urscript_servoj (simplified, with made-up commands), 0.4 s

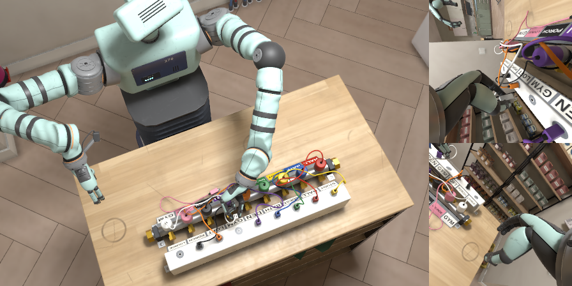R joints 105 101 -73 123 -115 87 -157, 442 -310 275, 0 0 -100, 100 0 0, 53, tips 13 6 104, 20 72 105, 6 72 105. L joints 126 41 -133 81 36 19 26, 649 41 182, 70 -10 -71, 11 99 -3, 3, tips 13 -26 104, 14 -47 106, 6 -38 52. Torso joints 256. Base. Camera 974 -88 1572, -38 11 -92, 37 93 -4
right: servoj([1.8357, 1.7699, -1.2782, 2.1453, -2.0014, 1.5172, -2.7326])
right: rq_move(88)
right: set_thumb([0.013, 0.006, 0.104])
right: set_index([0.020, 0.072, 0.105])
right: set_middle([0.006, 0.072, 0.105])
left: servoj([2.2044, 0.7158, -2.3274, 1.4079, 0.6335, 0.3303, 0.4497])
left: rq_move(244)
left: set_thumb([0.013, -0.026, 0.104])
left: set_index([0.014, -0.047, 0.106])
left: set_middle([0.006, -0.038, 0.052])
set_torso([0.256])
set_base([0.000, 0.000, 0.0000])

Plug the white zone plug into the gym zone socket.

right: servoj([1.8358, 1.7712, -1.2779, 2.1463, -2.0002, 1.5170, -2.7328])
right: rq_move(87)
left: servoj([2.0969, 0.6505, -2.3065, 1.2608, 0.6102, 0.3722, 0.4302])
left: rq_move(255)
left: set_thumb([0.016, -0.046, 0.097])
left: set_index([0.017, -0.028, 0.097])
left: set_middle([0.006, -0.038, 0.053])
